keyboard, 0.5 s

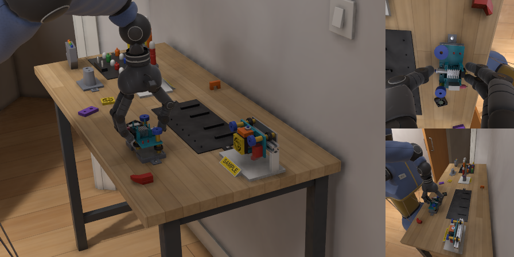R -159 694 1493, 0 100 1, -91 1 -41, 71, tips 0 -48 177, 15 45 178, -15 46 178. Base. Camera 759, -2 42 91, 100 5 0

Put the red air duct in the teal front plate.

> r16 z6 index 0 1 0
